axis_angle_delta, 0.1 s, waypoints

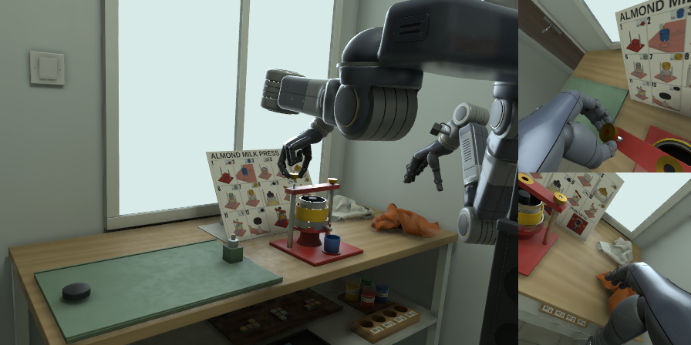R 415 -348 222, 0 0 -100, 100 1 0, 96, tips 15 -12 123, 21 106 124, 4 106 125, -13 107 122, -28 104 102. L 572 10 237, 0 0 -100, -46 -89 0, 21, tips 15 -30 124, 24 -68 125, 6 -65 125, -10 -42 56, -22 -41 51. Base. Camera -409 696 452, 85 -49 -18, -49 -87 6

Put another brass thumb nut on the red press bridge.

right position: 0.0 0.0 0.0; rotation: -0.39 -0.11 -0.91 0.5
left position: -0.1 -0.3 -1.5; rotation: -0.09 -0.33 -0.94 0.5; gripper: 0.6; thumb: 0.0 -1.1 -0.3; index: -0.1 0.4 -0.1; middle: 0.0 0.7 -0.3; ring: 0.0 0.0 0.0; little: 0.1 0.1 0.1
base: 0.0 0.0 0.0
